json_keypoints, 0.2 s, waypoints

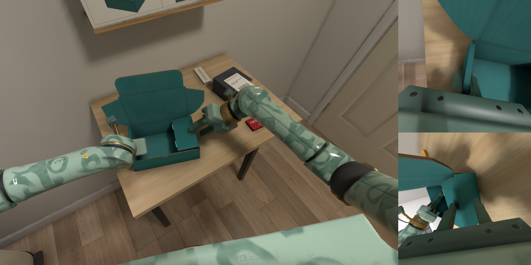R 483 -77 72, 17 68 -71, 3 -73 -69, 41. L 491 146 24, 58 4 -81, 3 -100 -3, 10. Base. Head -10 55. Camera 116 -14 595, 56 -10 -82, -18 -98 0
{"right": {"points": [462.5, -158.5, 157.9, 481.8, -54.9, 93.0, 483.7, -99.1, 51.4]}, "left": {"points": [421.7, 141.8, 121.1, 491.8, 131.5, 23.1, 491.1, 161.4, 24.0]}, "base": [0.0, 0.0, 0.000], "head": [-0.182, 0.966]}

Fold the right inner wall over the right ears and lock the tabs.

{"right": {"points": [462.2, -131.7, 159.9, 482.7, -37.4, 82.5, 484.2, -86.0, 47.0]}, "left": {"points": [419.2, 141.3, 107.5, 492.1, 132.3, 11.5, 491.5, 161.2, 12.6]}, "base": [0.0, -0.1, 0.000], "head": [-0.184, 0.965]}
